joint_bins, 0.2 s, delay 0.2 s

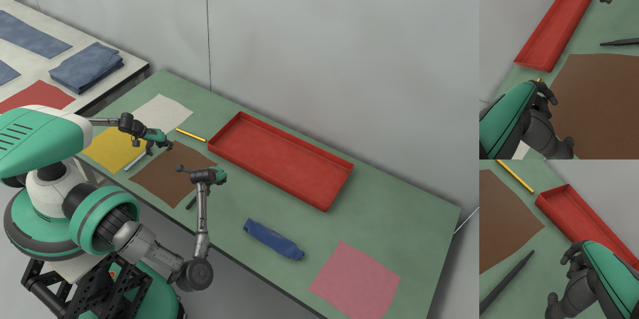R joints 20 53 -18 124 42 -74 26, 476 -235 92, 1 0 -100, 98 22 1, 35, tips 16 13 112, 16 82 116, 6 44 74, -10 40 66, -22 39 60. L joints 63 47 -69 113 51 -61 29, 494 71 80, 0 -1 -100, -82 58 -1, 40, tips 15 -8 120, 15 -82 115, 6 -44 74, -10 -40 66, -22 -40 60. Torso joints 253. Base. Camera -198 -805 1274, 55 36 -76, 58 -82 3

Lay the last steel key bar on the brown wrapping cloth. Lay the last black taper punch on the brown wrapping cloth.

129 131 127 125 145 135 103 46 128 128 128 129 127 128 128 128 128 128 128 128 128 128 128 128 136 129 127 145 135 103 46 129 122 128 129 129 128 128 128 128 128 128 128 128 128 128 128 128 128 128
